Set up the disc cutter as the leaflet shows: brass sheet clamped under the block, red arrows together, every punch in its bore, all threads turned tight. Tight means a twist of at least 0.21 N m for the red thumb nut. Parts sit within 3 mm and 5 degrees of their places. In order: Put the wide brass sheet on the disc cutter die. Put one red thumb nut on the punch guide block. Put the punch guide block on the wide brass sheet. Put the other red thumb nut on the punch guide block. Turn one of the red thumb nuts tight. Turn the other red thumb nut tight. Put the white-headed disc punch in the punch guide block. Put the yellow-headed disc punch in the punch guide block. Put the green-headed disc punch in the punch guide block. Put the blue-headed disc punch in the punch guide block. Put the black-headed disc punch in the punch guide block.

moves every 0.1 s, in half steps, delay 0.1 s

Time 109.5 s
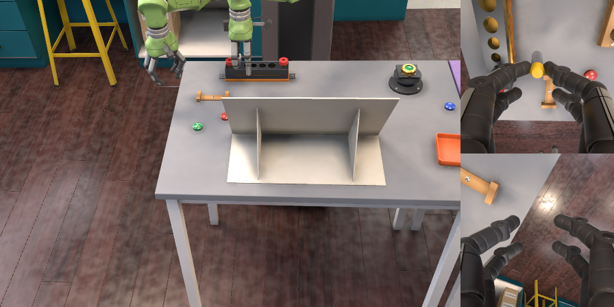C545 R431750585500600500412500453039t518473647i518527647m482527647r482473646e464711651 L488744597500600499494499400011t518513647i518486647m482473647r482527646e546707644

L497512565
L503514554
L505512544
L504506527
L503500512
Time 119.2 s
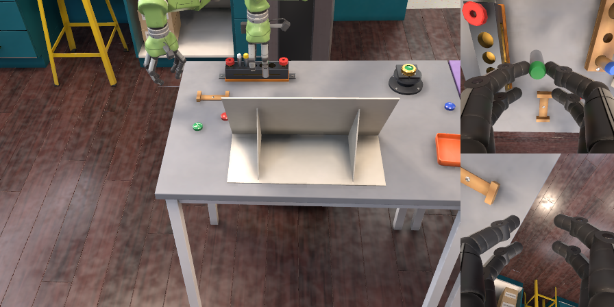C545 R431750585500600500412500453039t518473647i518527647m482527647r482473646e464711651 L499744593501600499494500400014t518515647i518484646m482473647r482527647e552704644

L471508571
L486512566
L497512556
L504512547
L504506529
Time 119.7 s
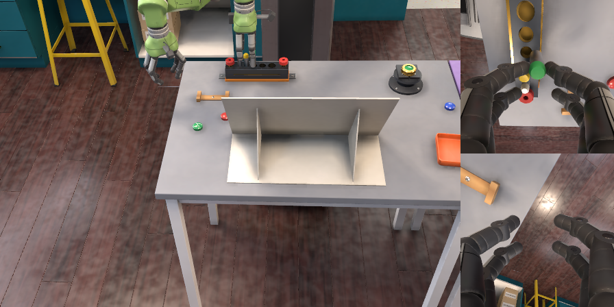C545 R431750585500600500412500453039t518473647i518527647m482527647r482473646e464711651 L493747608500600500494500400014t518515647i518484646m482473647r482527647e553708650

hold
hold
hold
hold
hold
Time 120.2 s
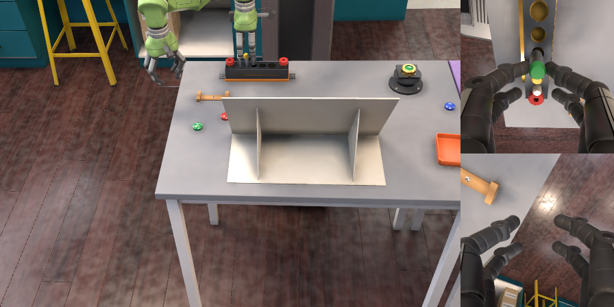C545 R431750585500600500412500453039t518473647i518527647m482527647r482473646e464711651 L493748611500600500493500400014t518515647i518484646m482473647r482527647e554709652

L505498502
hold
hold
hold
L501500497
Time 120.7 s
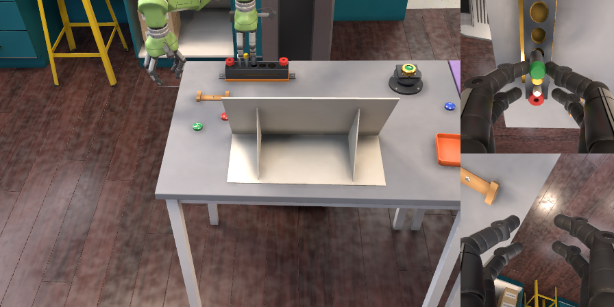C545 R431750585500600500412500453039t518473647i518527647m482527647r482473646e464711651 L493748611500600500493500400014t518515647i518484646m482473647r482527647e554709652

L503502497
L503502497
L504502500
L503504501
L503506503
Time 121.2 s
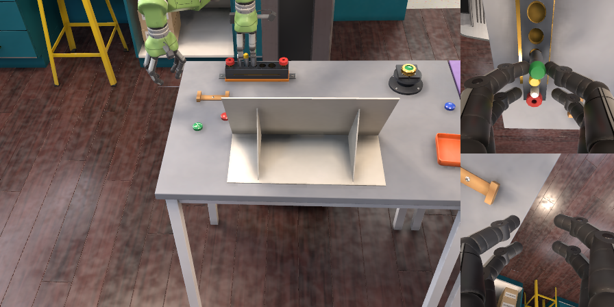C545 R431750585500600500412500453039t518473647i518527647m482527647r482473646e464711651 L493749610500600500494500400014t518515647i518484646m482473647r482527647e554710652

L501504502
hold
hold
hold
L503506503
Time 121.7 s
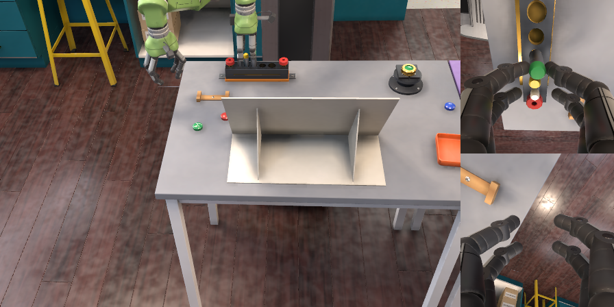C545 R431750585500600500412500453039t518473647i518527647m482527647r482473646e464711651 L493750610500600500493500400014t518515647i518484646m482473647r482527647e554710652

L504514505
L504518505
L504514505
hold
hold
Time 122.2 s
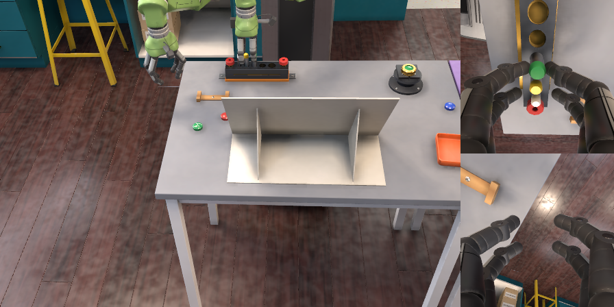C545 R431750585500600500412500453039t518473647i518527647m482527647r482473646e464711651 L494753611500600500493500400014t518515647i518484646m482473647r482527647e555713652

hold
Lt500499500i500501500
Lt500499500i500501500
L503496501t500501500i500499500m500499500r500501500
L503494501t500502500m500498500r500502500
L501480502t500502499i500498499m500497500r500503500
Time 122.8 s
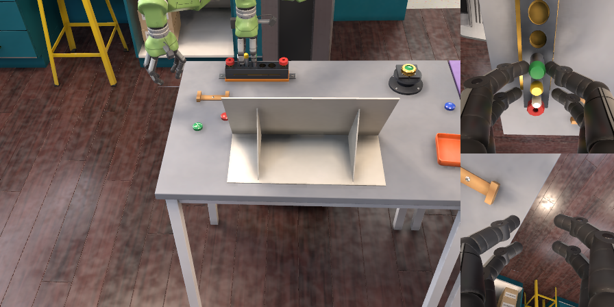C545 R431750585500600500412500453039t518473647i518527647m482527647r482473646e464711651 L494753611500600500493500400017t518516647i518483647m482473647r482527647e555712652

L503468501t500503500i500497500m500496500r500504500
L502464495t500510500i500491500m500494500r500506500
L502472481m500497500r500503500
L503480453m500500499r500500499
L503488424m500503500r500497500
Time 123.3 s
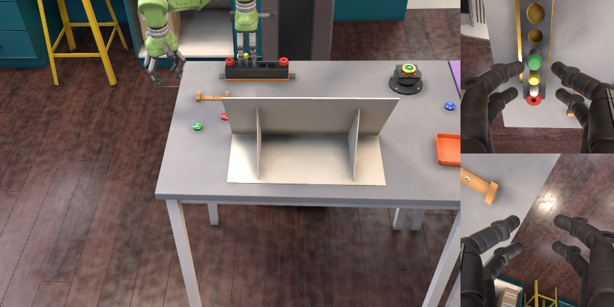C545 R431750585500600500412500453039t518473647i518527647m482527647r482473646e464711651 L493747609500600500494500400033t518525647i518476646m482467647r482533647e554708651

L504494402m500504500r500496500
L503498391m500504500r500496500
L504498388m500503500r500497500
L505498390m500502500
Re499502498 L505498390e479454430
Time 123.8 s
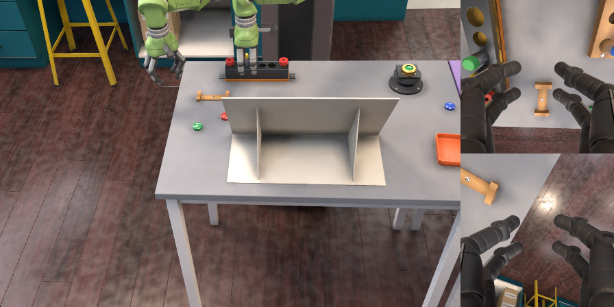C545 R431750585500600500412500453039t518473647i518527647m482527647r482473646e464711651 L494745582501600501494501400038t518527647i518473646m482472646r482528646e545702633

L505504395e479454430
L503516404
L504534421
L504540450
L503548479
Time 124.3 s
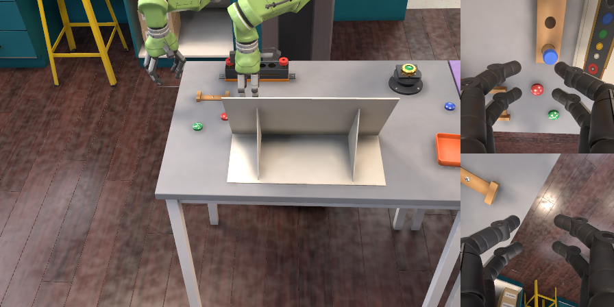C545 R431750585500600500412500453039t518473647i518527647m482527647r482473646e464712651 L494750557501600501493501400038t518527647i518473646m482473646r482527646e541694617

L501546497
L502538504
L502522504
hold
L503500501
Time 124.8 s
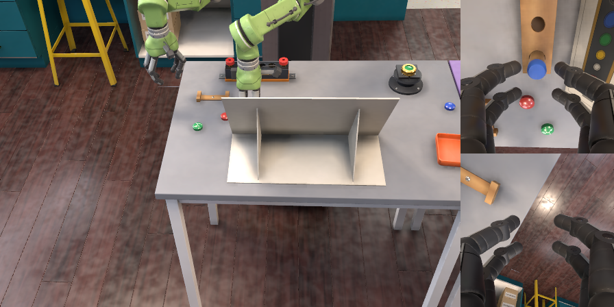C545 R431750585500600500412500453039t518473647i518527647m482527647r482473646e464712651 L494759556500600500494500400038t518527647i518473646m482473646r482527646e541698617

hold
Lt500490500i500509500
Lt500487500i500510500
hold
hold
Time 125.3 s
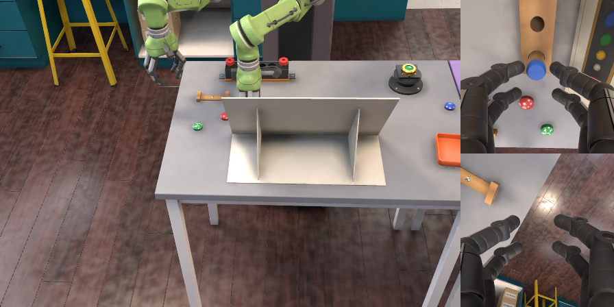C545 R431750585500600500412500453039t518473647i518527647m482527647r482473646e464712651 L494759556500600500493500400020t518517647i518481647m482473646r482527646e541698618

Lt500497499i500505500
Lt500496498i500508499
Lt500495497i500510498
Lt500494497i500512497
Lt500492497i500513496
Lt500491497i500513494
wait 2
L503478503e498504496
L502456504
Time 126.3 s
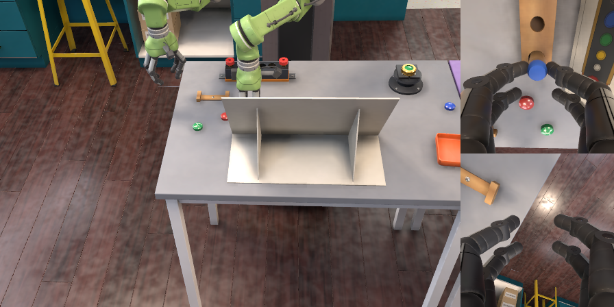C545 R431750585500600500412500453039t518473647i518527647m482527647r482473646e464712651 L494759556500600500493500400017t518516647i518483647m482473646r482527646e541698618

L501438508
L505432520
L509440549
L511454581
L514474603
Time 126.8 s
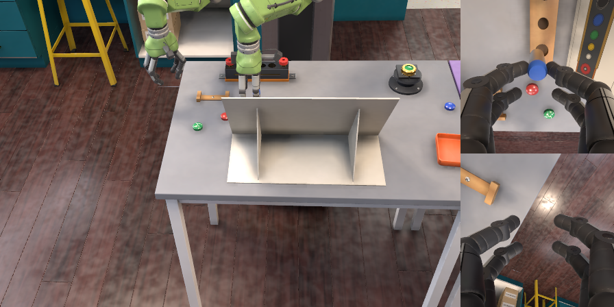C545 R431750585501600500412500453039t518473647i518527647m482527647r482473646e464712651 L495745562500600499494499400017t518516647i518483647m482473646r482527646e544698624

L515490614
L515502614
L514506608
L513508600
L511508592
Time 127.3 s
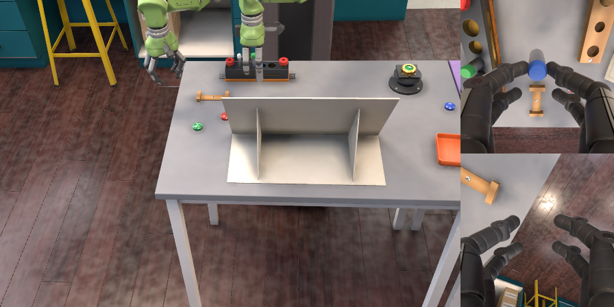C545 R431750585500600500412500453039t518473647i518527647m482527647r482473646e464712651 L498743587499600499493499400017t518516647i518483647m482473646r482527646e551704640

L509510582
L509514573
L507514563
L505512550
L504506529
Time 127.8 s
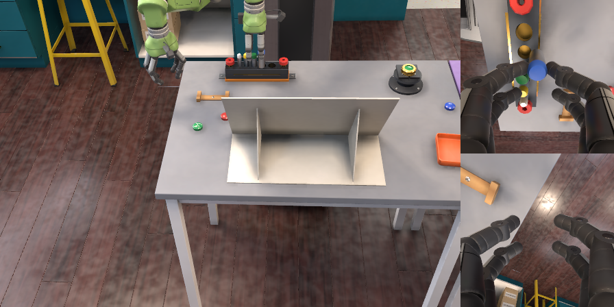C545 R431750585500600500412500453039t518473647i518527647m482527647r482473646e464712651 L500747608500600499493499400017t518516647i518483647m482473646r482527646e559709653

L503502512
hold
hold
L503500501
L505502502
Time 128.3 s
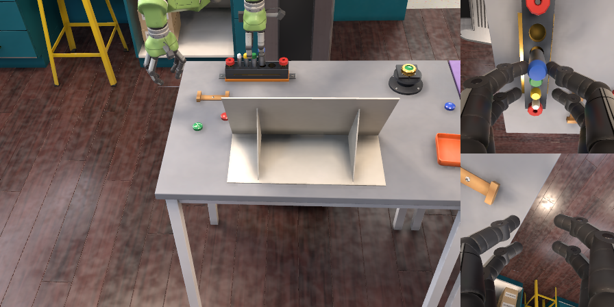C545 R431750585500600500412500453039t518473647i518527647m482527647r482473646e464712651 L500748610500600500493500400017t518516647i518483647m482473646r482527646e559709654

L505502502e503498501
L504504500e503496501
L503506501e502500499
L503508501e500504500
Le500504500
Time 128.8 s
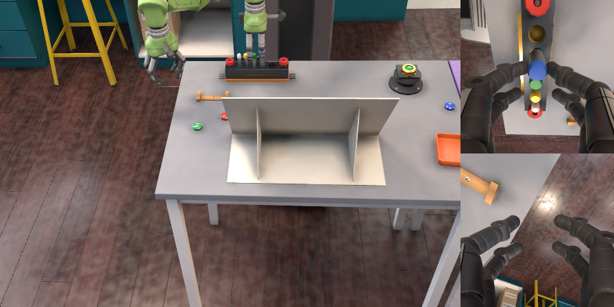C545 R431750585500600500412500453039t518473647i518527647m482527647r482473646e464712651 L500749610500600500493500400017t518516647i518483647m482473646r482527646e560709654

hold
L502498504
hold
hold
hold
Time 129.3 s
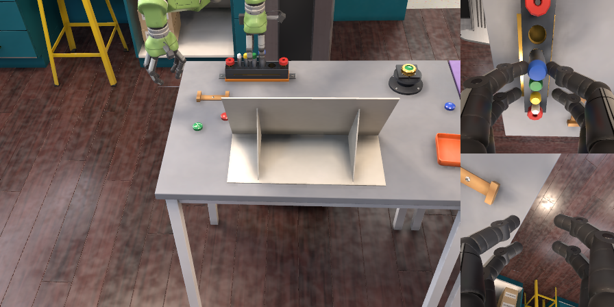C545 R431750585500600500412500453039t518473647i518527647m482527647r482473646e464712651 L500750610500600500493500400017t518516647i518483647m482473646r482527646e560710654

L503506501
L503514503
L503518503
L503514503
hold
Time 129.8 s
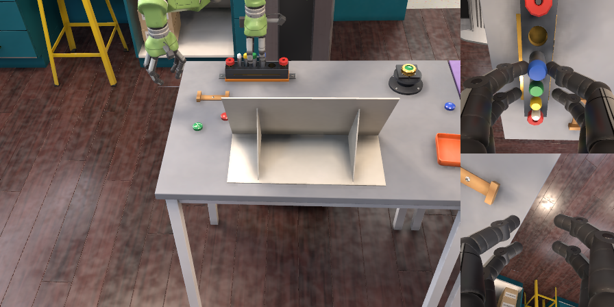C545 R431750585500600500412500453039t518473647i518527647m482527647r482473646e464712651 L500753610500600500493500400017t518516647i518483647m482473646r482527646e560712655

hold
hold
L501498502t500499500i500501500
Li500501500
L501496502t500501500i500500499m500499500r500501500
L503492501i500500499m500498500r500502500
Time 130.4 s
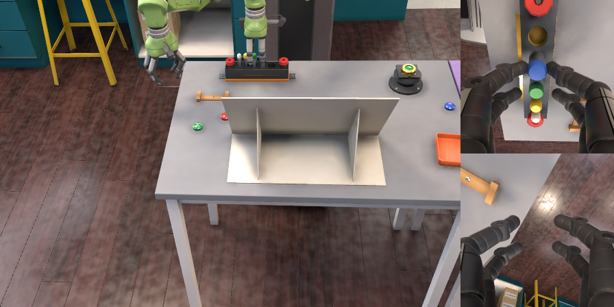C545 R431750585500600500412500453039t518473647i518527647m482527647r482473646e464712651 L500753611500600500493500400019t518517647i518482647m482473646r482527646e560712655

L503480501t500502500i500499500m500497500r500503500
L503468501t500502500i500498500m500497500r500503500
L506466493t500507500i500493500m500495500r500505500
L509470481t500508500i500492500m500497500r500503500
L517480450i500494500m500499500r500501500
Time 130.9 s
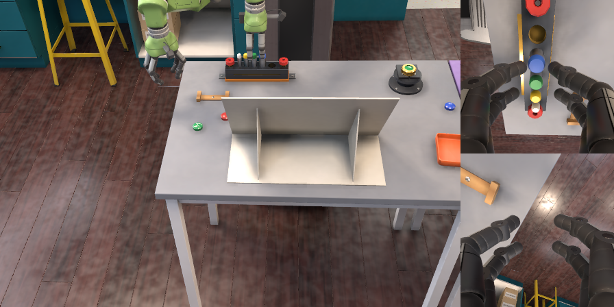C545 R431750585500600500412500453039t518473647i518527647m482527647r482473646e464712651 L501747609500600500493500400029t518523647i518477647m482468647r482532647e559708653

L525488420m500502500r500498500
L531494400t500501499m500504500r500496500
L534498392m500505500r500495500
L535498389
L535498389
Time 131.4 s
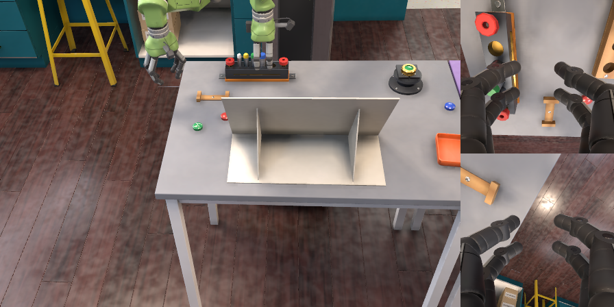C545 R431750585500600500412500453039t518473647i518527647m482527647r482473646e464712651 L507745587500600501493501400038t518527646i518473647m482472647r482528647e556704640

L534500392
L535504394
L532516402
L528530417
L518542448
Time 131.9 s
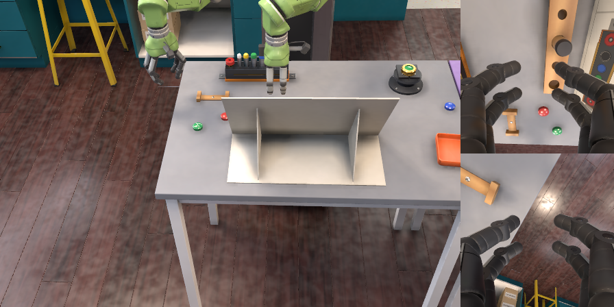C545 R431750585500600500412500453039t518473647i518527647m482527647r482473646e464712651 L515748560501600501493501400038t518527646i518473647m482473646r482527646e554700623

L508548479e500518487
L503546497e503518501
L502540504
L502524504
hold
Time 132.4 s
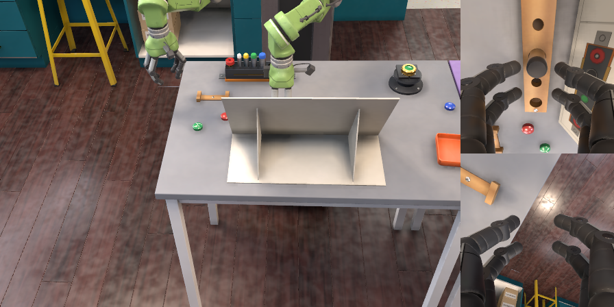C545 R431750585500600500412500453039t518473647i518527647m482527647r482473646e464712651 L517759555501600500493501400038t518527646i518473647m482473646r482527646e554704622

hold
hold
Lt500491500i500509500
hold
hold
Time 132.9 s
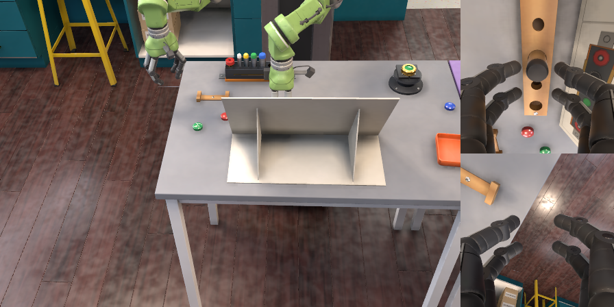C545 R431750585500600500412500453039t518473647i518527647m482527647r482473646e464712651 L517759554500600500493500400029t518522646i518477647m482473646r482527646e554704622

hold
Lt500497500i500503499
Lt500496500i500504499
Lt500495500i500506499
Lt500495500i500507499
Lt500495499i500508498
Lt500495498i500509497
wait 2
L501480502
L501458502
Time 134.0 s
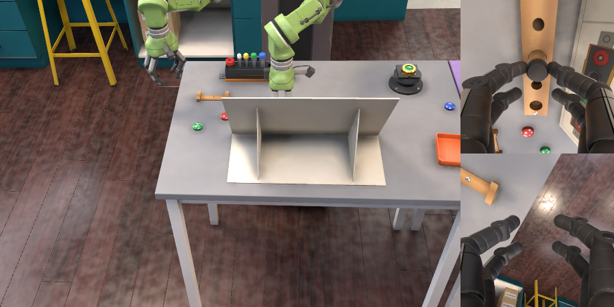C545 R431750585500600500412500453039t518473647i518527647m482527647r482473646e464712651 L517758555500600500493500400020t518518647i518482647m482473646r482527646e554704622

L501436506
L498432521t500502500i500498501
L490442551i500494502
L483458583
L477478605
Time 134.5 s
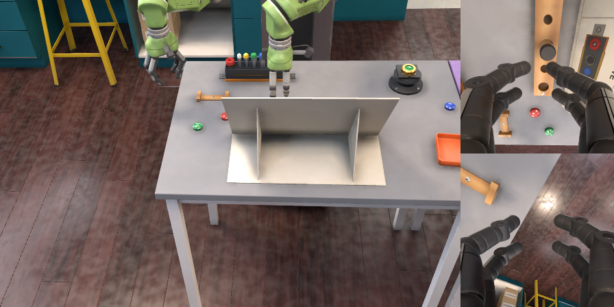C545 R431750585500600500412500453039t518473647i518527647m482527647r482473646e464712651 L515744564500600499494499400019t518518647i518483647m482473646r482527646e555700628

L475492615
L477502614
L478506611
L483508602
L488510594
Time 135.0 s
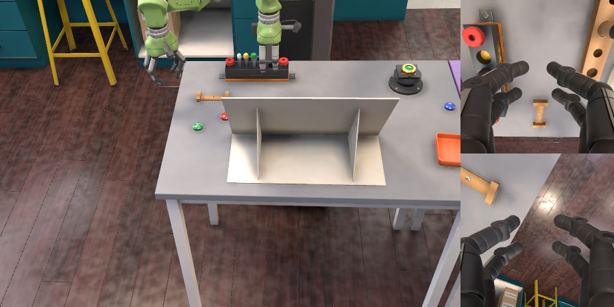C545 R431750585500600500412500453039t518473647i518527647m482527647r482473646e464712651 L509744591500600499494499400020t518518647i518482647m482473646r482527646e559704646

L494512584
L498514573
L500516564
L504514551
L505508531
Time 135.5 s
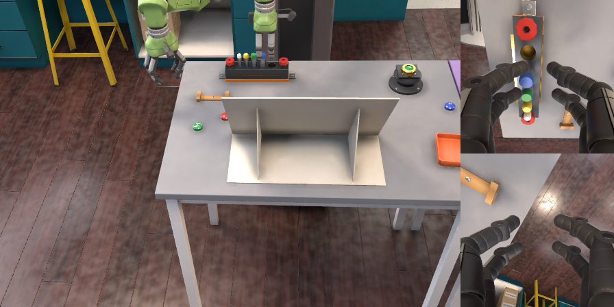C545 R431750585500600500412500453039t518473647i518527647m482527647r482473646e464712651 L508747609500600499493499400020t518518647i518482647m482473646r482527646e564708656

hold
hold
L501500502
L503498501t500506500i500494500m500503500r500497500
L504490494t500509500i500491500m500500501r500499500
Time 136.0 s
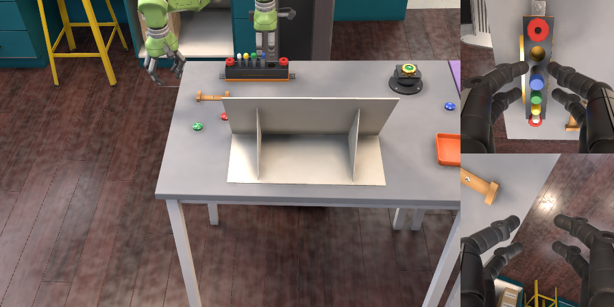C545 R431750585500600500412500453039t518473647i518527647m482527647r482473646e464712651 L508747610500600500493500400022t518520647i518481647m482473646r482527646e565709657

L505482482i500492500m500499500r500501500
L509484452m500499500
L514490424r500501500
L519496401
L521498392
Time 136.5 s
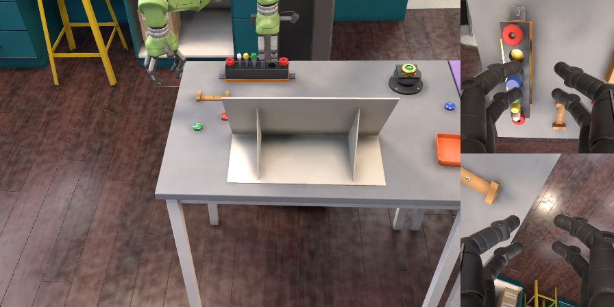C545 R431750585500600500412500453039t518473647i518527647m482527647r482473646e464712651 L510745595501600501494501400038t518527647i518473647m482473647r482527647e561705649

L521498387
L521498387
L520498390
L520504394
L518518404e488488435
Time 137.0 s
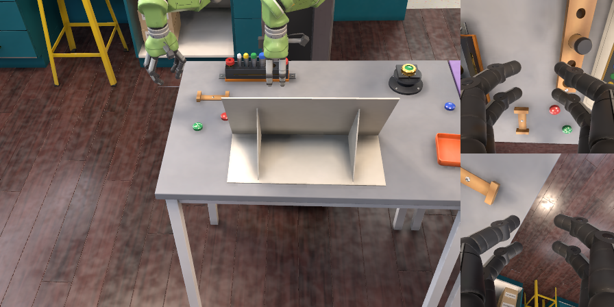C545 R431750585500600500412500453039t518473647i518527647m482527647r482473646e464712651 L515745569501600501493501400038t518527647i518473647m482473647r482527647e556702633

L516534420e493494446
L511544451
L506548480
L503546497
L501540502
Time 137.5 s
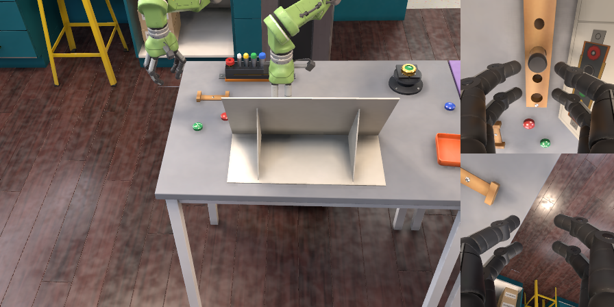C545 R431750585500600500412500453039t518473647i518527647m482527647r482473646e464712651 L517756555501600501494501400038t518527647i518473647m482473647r482527647e554703622

L501524502
hold
hold
hold
Lt500490500i500509500
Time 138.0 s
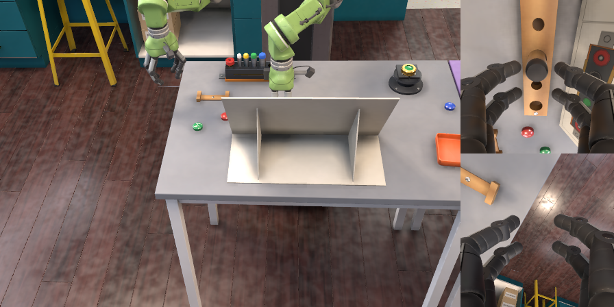C545 R431750585500600500412500453039t518473647i518527647m482527647r482473646e464712651 L517759554500600500494500400038t518527647i518473647m482473647r482527647e554704622

L502498504t500489500
hold
hold
Lt500496499i500504499
Lt500494498i500506498
Lt500493498i500508498
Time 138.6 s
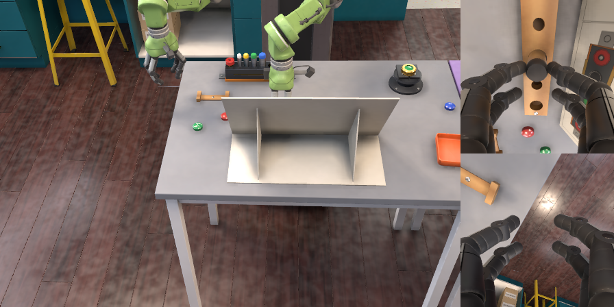C545 R431750585500600500412500453039t518473647i518527647m482527647r482473646e464712651 L517759555500600500493500400021t518518647i518480647m482473647r482527647e554704622

Lt500492497i500509497
Lt500491497i500511496
Li500512496
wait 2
L503486501
L503472501
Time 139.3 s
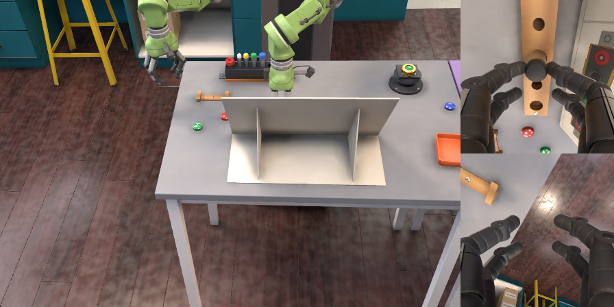C545 R431750585500600500412500453039t518473647i518527647m482527647r482473646e464712651 L517759555500600500493500400020t518517647i518480647m482473647r482527647e554704622

L501462502
L502460504
L502462504
L503466501
L503480501
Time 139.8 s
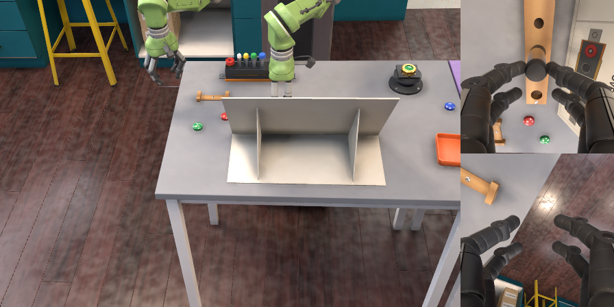C545 R431750585500600500412500453039t518473647i518527647m482527647r482473646e464712651 L517751555500600500493500400020t518516647i518480647m482473647r482527647e554701622

hold
hold
hold
L501478511
L496462524
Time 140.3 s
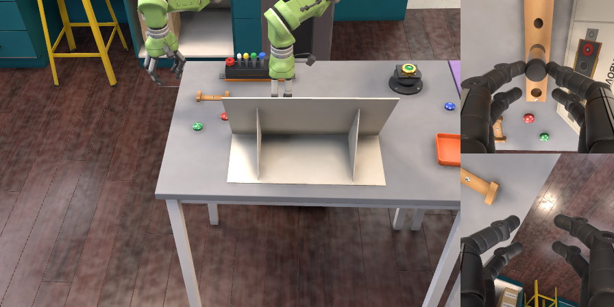C545 R431750585500600500412500453039t518473647i518527647m482527647r482473646e464712651 L517748555500600500494500400020t518516647i518480647m482473647r482527647e554699622

L488462556
L483476587
L476488607
L475496615
L476502612
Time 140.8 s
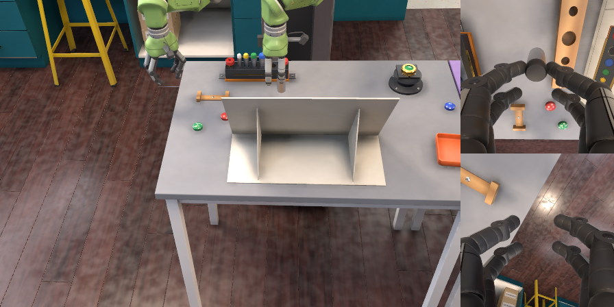C545 R431750585500600500412500453039t518473647i518527647m482527647r482473646e464712651 L513743573500600499494499400020t518516647i518480647m482473647r482527647e555700633

L478504607
L483506598
R503498501 L488508589
L493512580
L497514572
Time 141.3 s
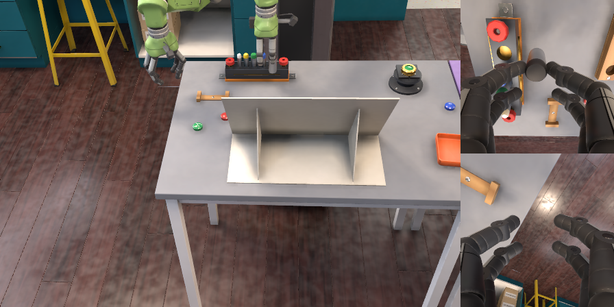C545 R431750585500600500412500453039t518473647i518527647m482527647r482473646e464712651 L507745600500600499494499400020t518516647i518480647m482473647r482527647e561706651

L502514563
L505512550
L505506531
hold
L501498502
